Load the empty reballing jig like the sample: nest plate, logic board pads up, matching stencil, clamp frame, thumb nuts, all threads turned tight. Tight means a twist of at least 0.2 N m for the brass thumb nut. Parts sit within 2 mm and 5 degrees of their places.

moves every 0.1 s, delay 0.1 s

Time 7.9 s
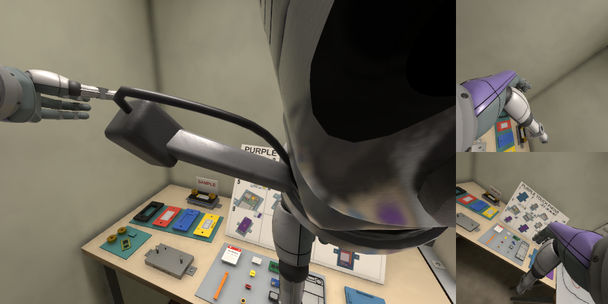C520 R521542289500600500539500592096t515488623i521606624m504606625r487607622e586493255 L445505341553521582585487449096t515512623i521394624m504394625r487393622e387541277 E524520

hold
R500498500 L500498500
R500493500e500501504 L500493499e500495501
R500487499e500498506 L499487499e501489501
R500482500e499492505 L499481500e500483500
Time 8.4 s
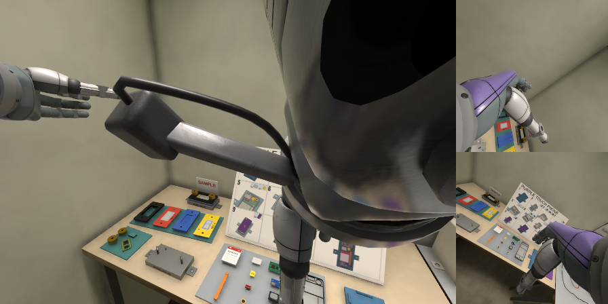C520 R521541289500600500540500592096t515488623i521606624m504606625r487607622e586495257 L445504341553520582585487449096t515512623i521394624m504394625r487393622e387541278 E524520

R500477500501500500500e499488503 L500477499501500500500e500477499
R500473499e499485501 L500473499e499472498
R500474499e498483499 L500473499e499472498
R499478500e498482499 L500477499e499477498
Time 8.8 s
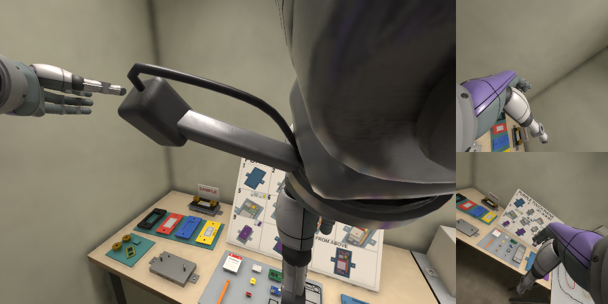C520 R522540291500600501539499592096t515488623i521606624m504606625r487607622e587499259 L446502343553520583585488449096t515512623i521394624m504394625r487393622e388541279 E524520

R500479500e498482499 L500479500e499478497
R500477500e499480497 L499477500e498476496
R500477500500500499500e499479496 L499476499e498475496
R500479499e499480496 L500479499500500499500e498477496
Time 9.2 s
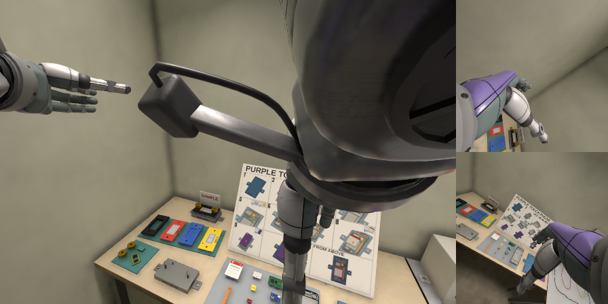C520 R523540293500600501540499592096t515488623i521606624m504606625r487607622e587501261 L447502345553520583585488449096t515512623i521394624m504394625r487393622e388540280 E524520

R500478499501500500500e499480495 L500478499501500499500e498476495
R500477500e499480494 L500478499e497474494
R500479500e499480493 L500479499e497474494
R500481500e499481493 L500481500e497474493
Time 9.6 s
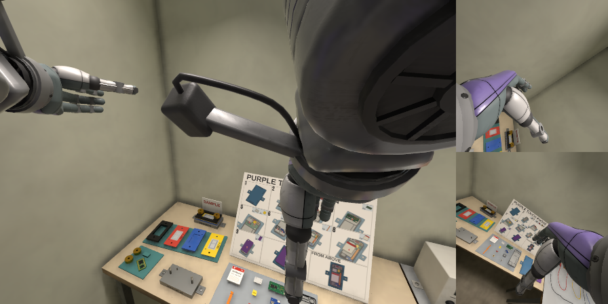C520 R525541298501600502539498592096t515488623i521606624m504606625r487607622e589502262 L449503349553519583585488449096t515512623i521394624m504394625r487393622e389538282 E524520

R500481500e499481492 L500481500e496472491
R500482500e498482491 L500482501e495469488
R500486501499500500500e498486491 L501486502499500501500e494469487
R501492502e499489491 L501493503e495472487
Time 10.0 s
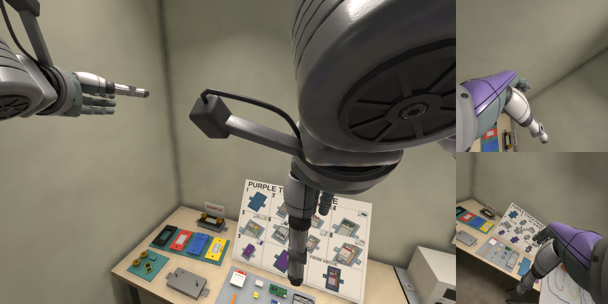C520 R527543303501600501539498592096t515488623i521606624m504606625r487607622e590505265 L451505355553519583585488449096t515512623i521394624m504394625r487393622e390537283 E524520

R501499502499500501500e500497495 L501499503499500500500
L501503502498500500500
R501503501499500500500
hold
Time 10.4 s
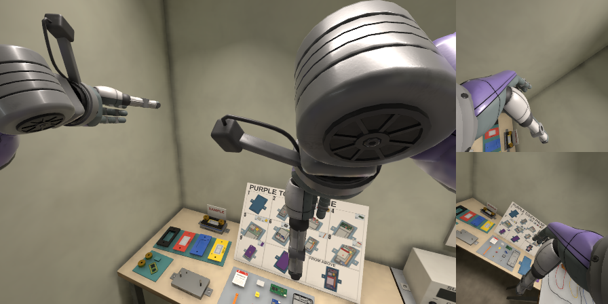C520 R529547307500600499540501592096t515488623i521606624m504606625r487607622e592508266 L453510360553521582585487449096t515512623i521394624m504394625r487393622e390534283 E524520

hold
hold
L500499500 B506501500
B519502500
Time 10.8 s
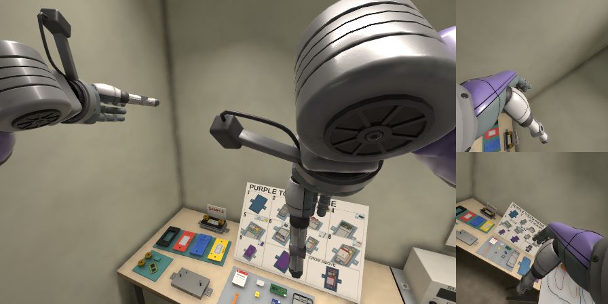C520 R529546307500600500539500592096t515488623i521606624m504606625r487607622e592507267 L453509359553521582585487449096t515512623i521394624m504394625r487393622e390534284 E524520

B534504500
B546506500
B553507500
B555508499
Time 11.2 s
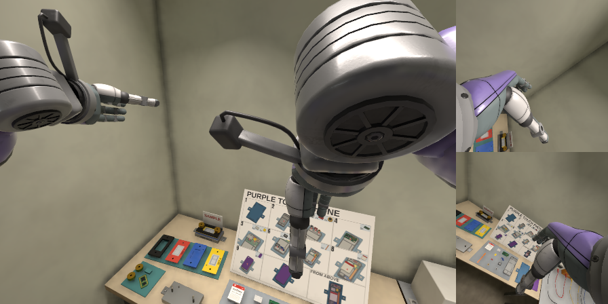C520 R529547307500600500539500592096t515488623i521606624m504606625r487607622e592507266 L453509359553521582585487449096t515512623i521394624m504394625r487393622e389533282 E524520

B554508499
B547506500
B534504500
B520503500
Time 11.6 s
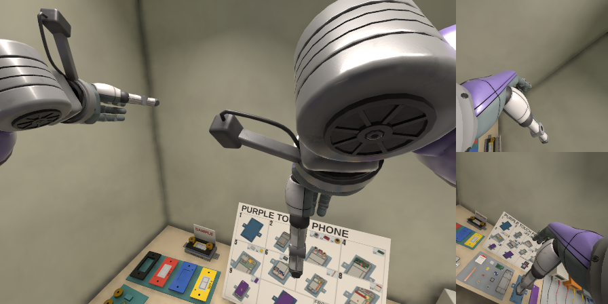C520 R529547307500600499539501592096t515488623i521606624m504606625r487607622e591507263 L453510359553521582585487449096t515512623i521394624m504394625r487393622e389533280 E524520

L498497493501500500500
hold
hold
hold
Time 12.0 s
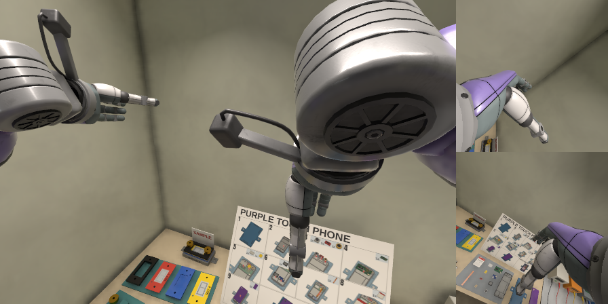C520 R529546307500600500539500592096t515488623i521606624m504606625r487607622e592507267 L453509359553520583585487449096t515512623i521394624m504394625r487393622e390534284 E524520

hold
hold
hold
hold
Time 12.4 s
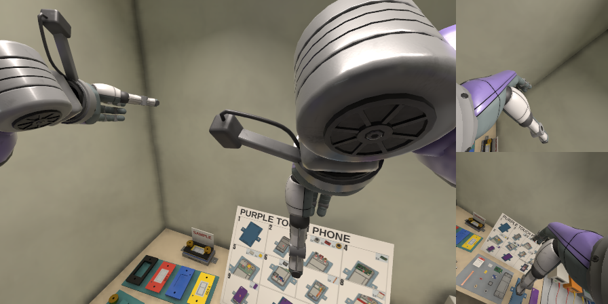C520 R529546307500600500539500592096t515488623i521606624m504606625r487607622e592507266 L453509359553521582585487449096t515512623i521394624m504394625r487393622e390534283 E524520

hold
hold
E501505
E505527
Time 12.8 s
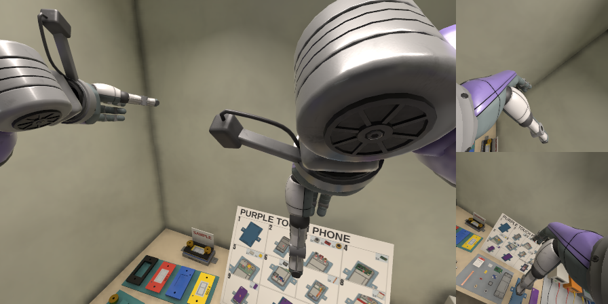C520 R529546307500600500540500592096t515488623i521606624m504606625r487607622e592507266 L453509359553521582585487449096t515512623i521394624m504394625r487393622e390534283 E524520

E510558
E516590
E519609
E519607
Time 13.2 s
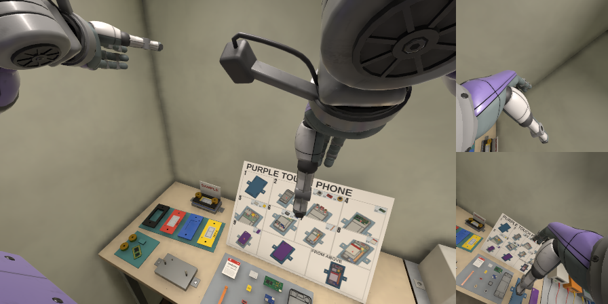C539 R533540308500600500545500589096t515488623i521606624m504606625r487607622e594501263 L461503365557521579582487444096t515512623i521394624m504394625r487393622e393527292 E527539

E515586
E509553
hold
hold
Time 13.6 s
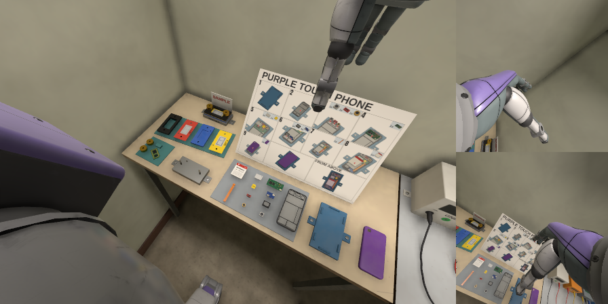C555 R537535310500600500549500587096t515488623i521606624m504606625r487607622e595496263 L467498370561521576579487440096t515512623i521394624m504394625r487393622e396523301 E530555

hold
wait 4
Li499500500m500508500r500503501
Li497500500m500530494r500525500
Li495500500m501553474r501555484
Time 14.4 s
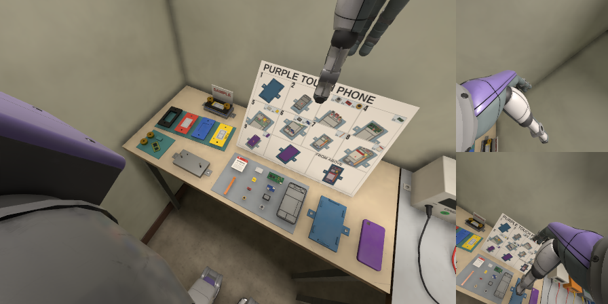C556 R537535310500600500549500587096t515488623i521606624m504606625r487607622e595496263 L468498371561521576579487440096t515512623i521394624m504399625r487395622e396523302 E530556

Li495500500m502551453r502559458
Lm502530457r502538446
Lr501511464
Lr501501484
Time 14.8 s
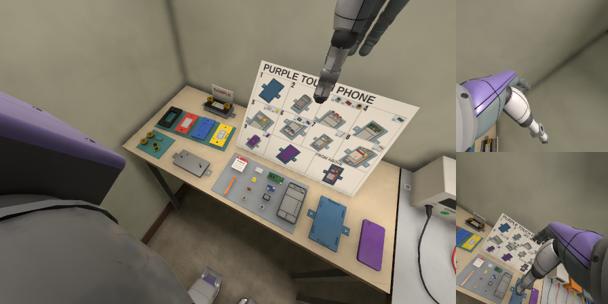C556 R537535310500600500549500587096t515488623i521606624m504606625r487607622e595496263 L468498371561521576579487440072t515512623i515395624m506456578r489460575e396523302 E530556

Lr501500495
hold
L500504501499502501500t500496501i500510502
L500512502496508504500t500490502i500516502
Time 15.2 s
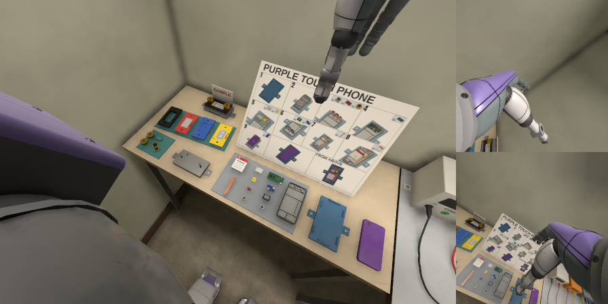C556 R537535310500600500549500587096t515488623i521606624m504606625r487607622e595496263 L468498371561521576579487440072t515512623i515395624m506457575r490460566e396523302 E530556

L501523504493516507500t500489501i500516501
L501536506491525511500t500487500i500510500
L501545508490530515500t500490500i500504500
L502551508491533519500i500508500m500500499
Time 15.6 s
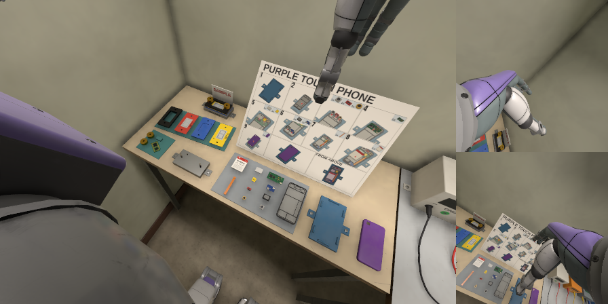C556 R537535310500600500549500587096t515488623i521606624m504606625r487607622e595496263 L468508371574534557564488424050t515500625i515412625m506457575r490460566e402545307 E530556

L503552507493535520500t500499500i500501500
L504551507496534521500t500496500i500504500
L506552508498534522500t500499500i500496500
L507552507501534522500i500497500
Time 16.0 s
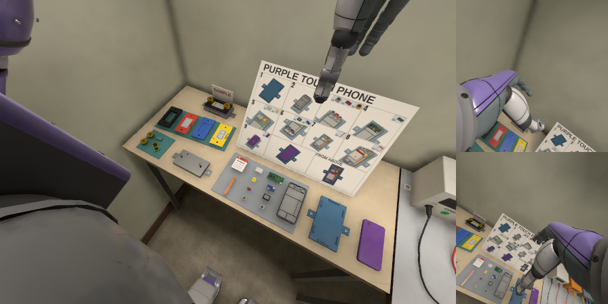C556 R537535310500600500549500587096t515488623i521606624m504606625r487607622e595496263 L470532373578562511521491403042t515494625i515417626m506457574r490460566e404556304 E530556

L507553506503535522500
L507552506506534521500
L507552505509534520500
L507553504511534519500
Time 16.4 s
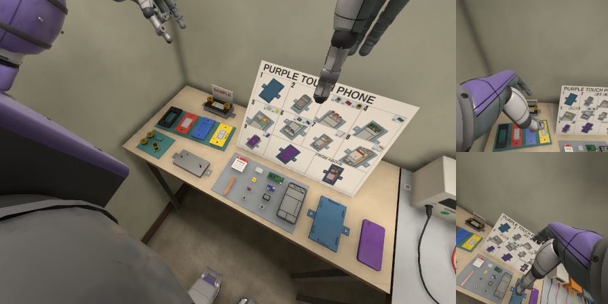C556 R537535310500600500549500587096t515488623i521606624m504606625r487607622e595496263 L472556375551584479472493404043t515493625i515414626m506457574r490460566e405551307 E530556

L508555503513534518500
L508554502515534516500
L507553501517533514500
L506555501519534512500
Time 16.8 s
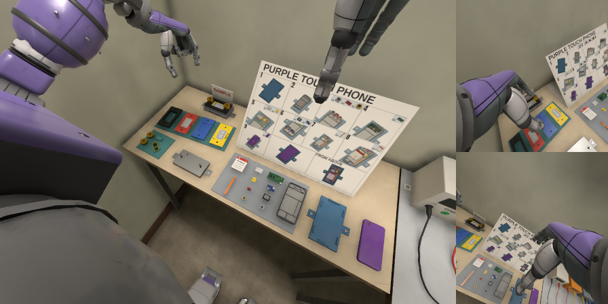C556 R537535310500600500549500587096t515488623i521606624m504606625r487607622e595496263 L474584376510598481425495434043t515493625i515414626m506457574r490460566e412558311 E530556

L505554500520533509500
L505555499521533507500
L504555500522533504500
L504556500522534501500
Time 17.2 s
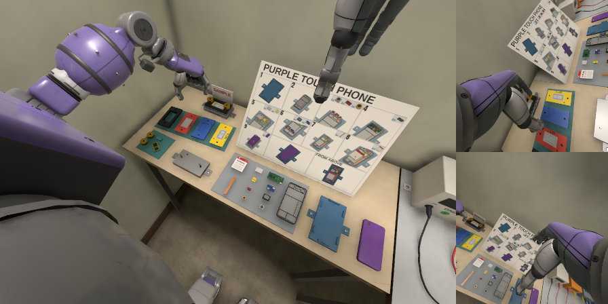C556 R537535310500600500549500587096t515488623i521606624m504606625r487607622e595496263 L476605377495600506404497471043t515493625i515414626m506457574r490460566e414564309 E530556

L503555500522533499500
L501552500521530497500
L500544500518526496500
L500532501513519497500
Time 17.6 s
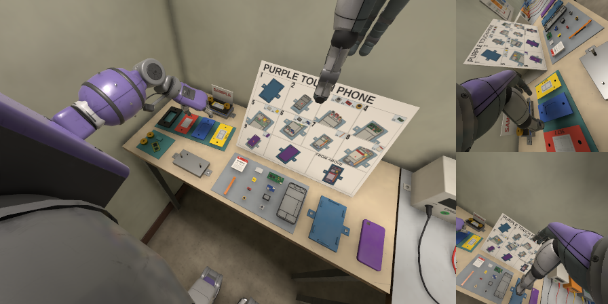C556 R537535310500600500549500587096t515488623i521606624m504606625r487607622e595496263 L478631378510591540403500524043t515493625i515414626m506457574r490460566e420576303 E530556

L501520501508512498500
L501508500503506499500
L500501500
hold
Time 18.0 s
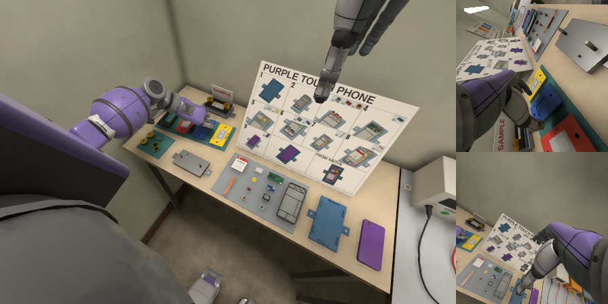C556 R537535310500600500549500587096t515488623i521606624m504606625r487607622e595496263 L478638379519587546408500538043t515493625i515414626m506457574r490460566e422579303 E530556

hold
L500507501
L501513501501500500500
L501513500
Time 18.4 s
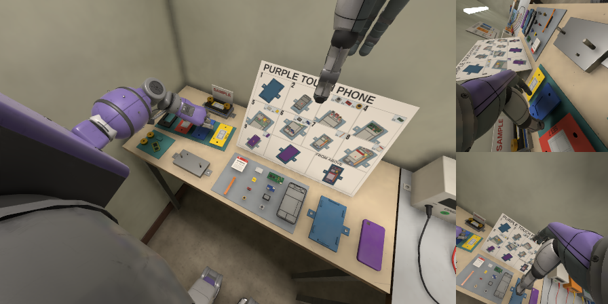C556 R537535310500600500549500587096t515488623i521606624m504606625r487607622e595496263 L478640379519587546408500539043t515493625i515414626m506457574r490460566e423579303 E530556

L501510500
L500508500
L500506500
hold
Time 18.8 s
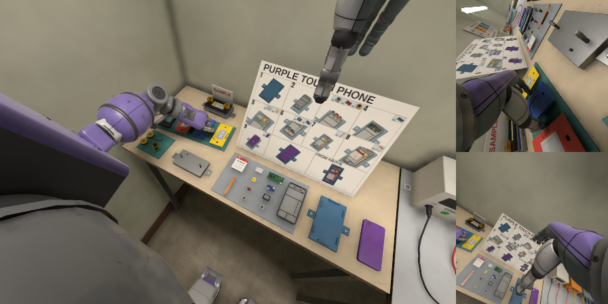C556 R537535310500600500549500587096t515488623i521606624m504606625r487607622e595496263 L478644379519586547408500539043t515493625i515414626m506457574r490460566e426581303 E530556

hold
hold
Lt500496500i500505500
Lt500490500i500510500
Lt500497500i500503500
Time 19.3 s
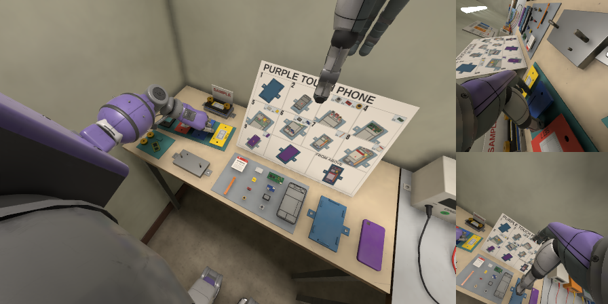C556 R537535310500600500549500587096t515488623i521606624m504606625r487607622e595496263 L478645379519586547408500539037t515489625i515418626m506457574r490460566e426581303 E530556

Lt500486499i501513499m500500498r500500498
Lt501477496i502523496m500500497r500500497
Lt502470493i503530493m500500497
L500498500i503528493m500500497r500500497
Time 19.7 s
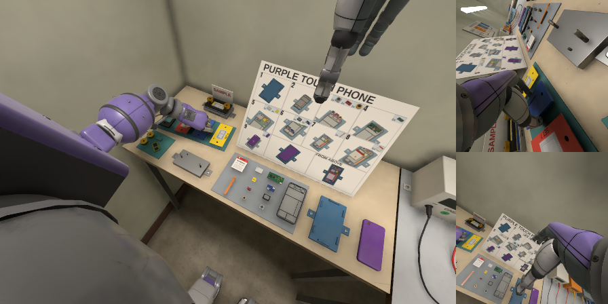C556 R537535310500600500549500587096t515488623i521606624m504606625r487607622e595496263 L478645379519586547408500539031t515485625i515422626m506457572r490460564e426581303 E530556

L500494500t502471493i503530492m500500497r500500497
L500489500t502475495i503526494m500500497
L500484500t501479496i502522496m500500497r500500497
L500482500t501483497i503517497m500500497
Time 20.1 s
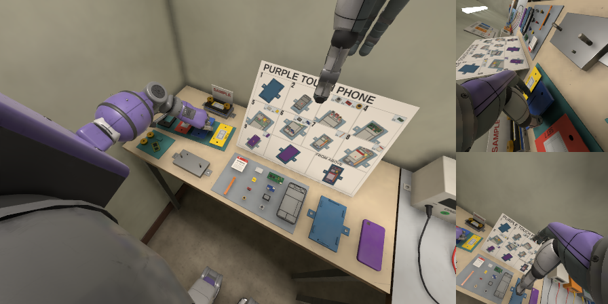C556 R537535310500600500549500587096t515488623i521606624m504606625r487607622e595496263 L478640379519586547408500538031t516485625i515422626m506456567r490460560e424580303 E530556

L500483500t500487498i502514498m500500497r500499497
L499488500t500490499i502511499m500500497
L500495500m500499498
Lt501486498i501514498m500499498r499499499
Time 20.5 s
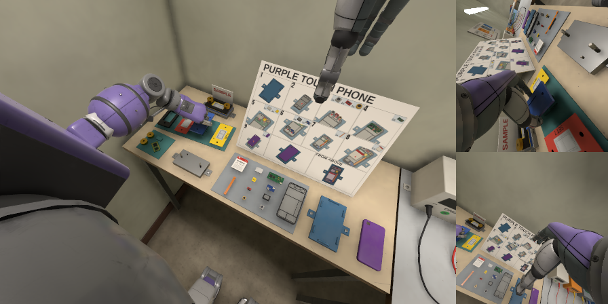C556 R537535310500600500549500587096t515488623i521606624m504606625r487607622e595496263 L478635379519586547408500538032t515486625i516422626m506456564r490459557e421578303 E530556

Lt501483497i501516497m500499499
Lt501482497i501518497r500499499
L499498497500496500500t501482497r500499499
L498494491500490500500
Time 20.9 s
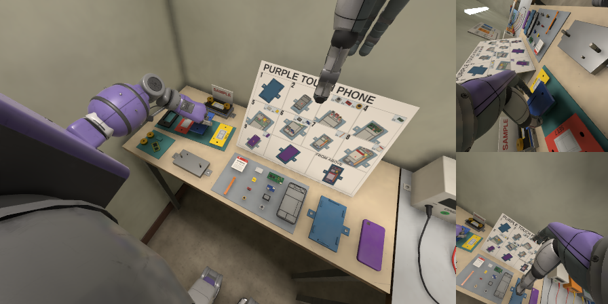C556 R537535310500600500549500587096t515488623i521606624m504606625r487607622e595496263 L478635379518586547407500536032t515485624i515422625m506455563r490457556e420578302 E530556

L497493482499482500500
L497495475499474500500i502517497
L498497470499470500500
L499497469499468499500e487511460
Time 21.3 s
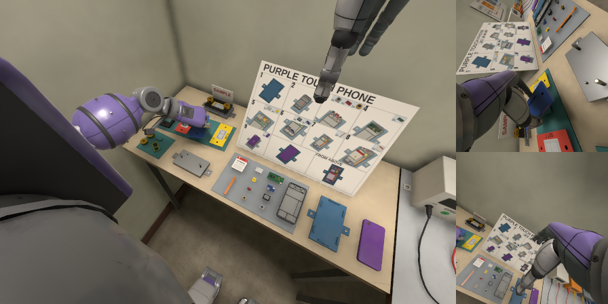C556 R537535310500600500549500587096t515488623i521606624m504606625r487607622e595496263 L476633369500587549400499502032t515485624i516422626m506455563r490457556e409576291 E530556

L499498469500467498500e506531449
L497499469500465499500
L495500471500465500500
L495500471499464500500
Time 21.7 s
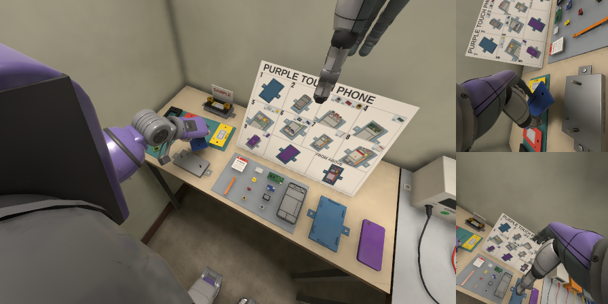C556 R537535310500600500549500587096t515488623i521606624m504606625r487607622e595496263 L474632355478587544412501453032t515485624i516422626m506455563r490457556e417591267 E530556

L495502471499464500500
L495505473499467500500
L497507477499473500500e539513468
L499508483499481500500e519505484
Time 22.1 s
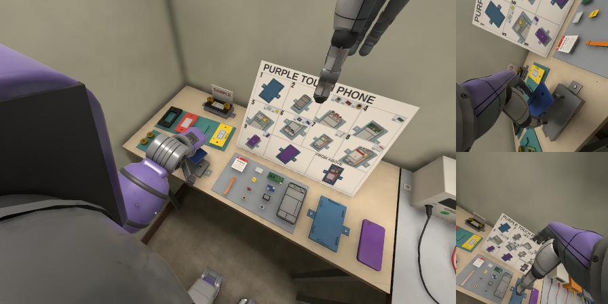C556 R537535310500600500549500587096t515488623i521606624m504606625r487607622e595496263 L472633344463588529440501420032t515485624i516422626m506455563r490457556e433600251 E530556

L500507490500488501500e506501494
L500504496500495501500
hold
hold
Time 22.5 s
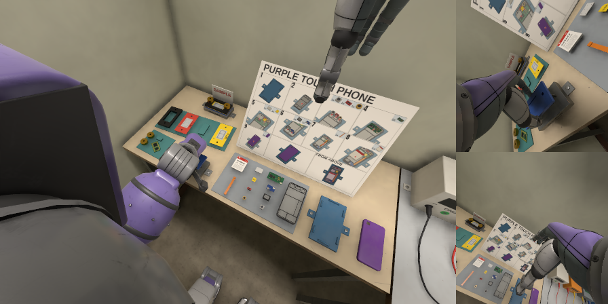C556 R537535310500600500549500587096t515488623i521606624m504606625r487607622e595496263 L471636340458588523453501412032t515485624i516422626m506455563r490457556e438601247 E530556

hold
L500501501
L500503501e493499505
L500503500e490498507
L500503500e491498505
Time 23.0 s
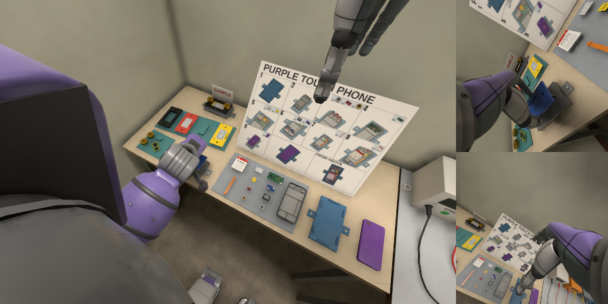C556 R537535310500600500549500587096t515488623i521606624m504606625r487607622e595496263 L471636340458588523453501412032t515485624i516422626m506455563r490457556e436600248 E530556

L500503500e496498503
L500503500
Lt502482497i501518497
hold
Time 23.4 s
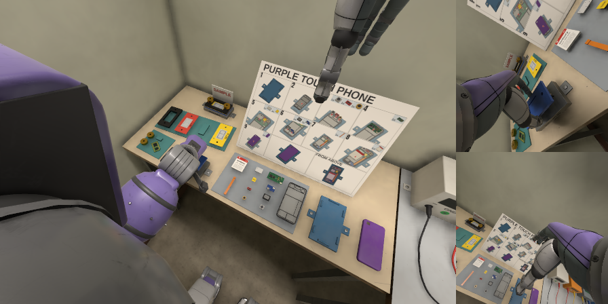C556 R537535310500600500549500587096t515488623i521606624m504606625r487607622e595496263 L471638341458588523453501412032t515485624i516422625m506455563r490457556e435600249 E530556

hold
hold
L500498500500500501500t501483497i501517497
L501497500501501503500
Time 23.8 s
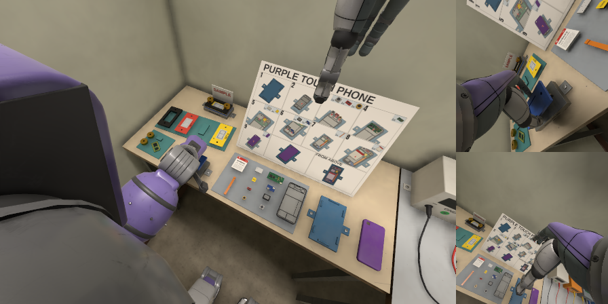C556 R537535310500600500549500587096t515488623i521606624m504606625r487607622e595496263 L471638340458588523453501412032t516485624i515422625m506455563r490457556e435600249 E530556

L501497499502501504500
L501498499502500504500
L501499499502500504500t500484498i502516498
Li502515498
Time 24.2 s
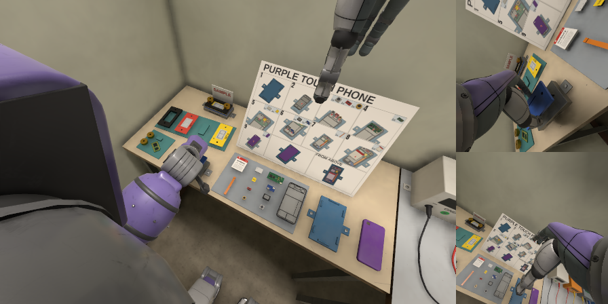C556 R537535310500600500549500587096t515488623i521606624m504606625r487607622e595496263 L471636340453585526452500412032t516485624i514422625m506455563r490457556e436600249 E530556

hold
hold
hold
hold
L500501500
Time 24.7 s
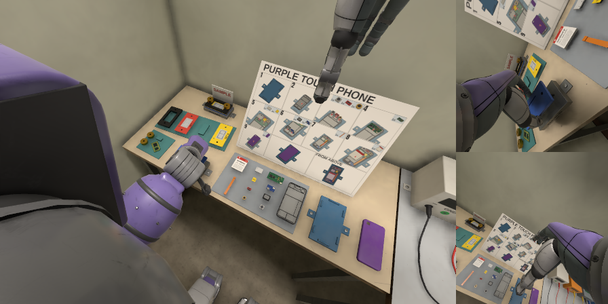C556 R537535310500600500549500587096t515488623i521606624m504606625r487607622e595496263 L471636340452584526452500412032t516485624i514422625m506455563r490457556e436600249 E530556

L500503500
L500503500
L500503500
hold
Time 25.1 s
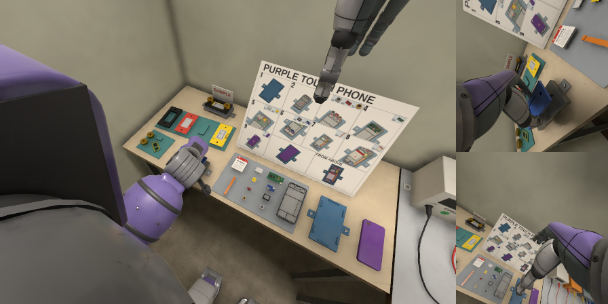C556 R537535310500600500549500587096t515488623i521606624m504606625r487607622e595496263 L471638340452584526452500412032t516485624i514422625m506455563r490457556e436600248 E530556

hold
hold
L500499500
L500498500500500501500
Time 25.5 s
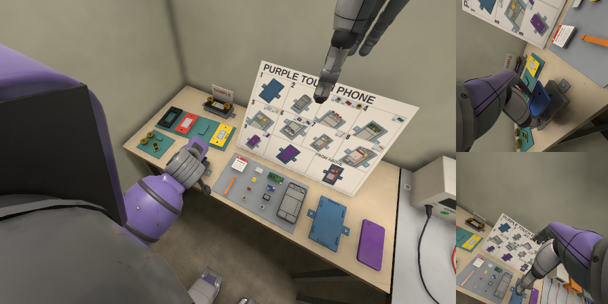C556 R537535310500600500549500587096t515488623i521606624m504606625r487607622e595496263 L471638340452584526452500412032t516485624i514422625m506455563r490457556e436600248 E530556

L500497500501501503500
L501497500502501504500t499484498
L501498500502501505500
L501498500502501505500
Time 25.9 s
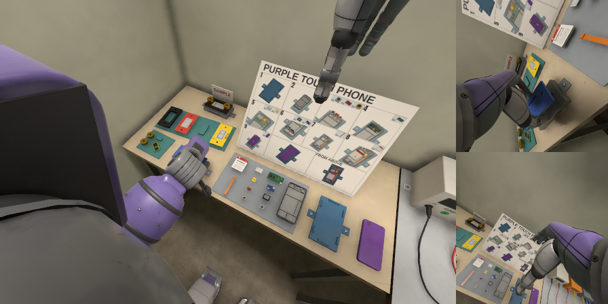C556 R537535310500600500549500587096t515488623i521606624m504606625r487607622e595496263 L471637340449581528451499413032t515485624i514422625m506455563r490457556e437601249 E530556

hold
L500499500501500501500
hold
hold
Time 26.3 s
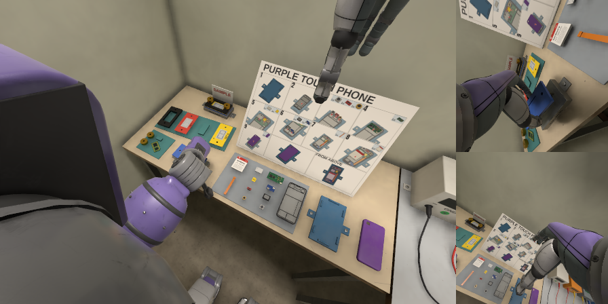C556 R537535310500600500549500587096t515488623i521606624m504606625r487607622e595496263 L472636340446579530450499413032t515485624i515422625m506455563r490457556e437601248 E530556

hold
hold
L499502500
L499503500
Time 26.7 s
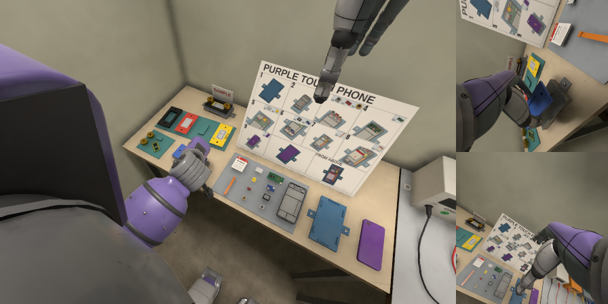C556 R537535310500600500549500587096t515488623i521606624m504606625r487607622e595496263 L472636340446579530450499413032t515485624i515422625m506455563r490457556e437601248 E530556

L500504500
L500503500
L500502500
hold
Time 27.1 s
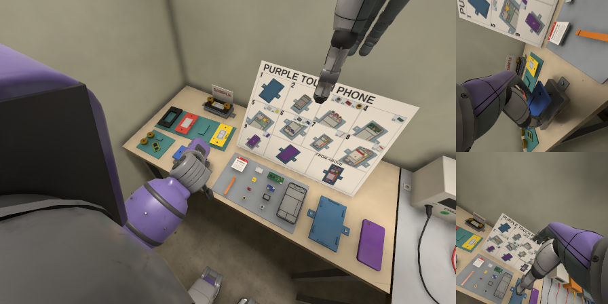C556 R537535310500600500549500587096t515488623i521606624m504606625r487607622e595496263 L471638340446579530450499413032t515485624i515422625m506455563r490457556e437601248 E530556

hold
hold
L500499500
L500498500
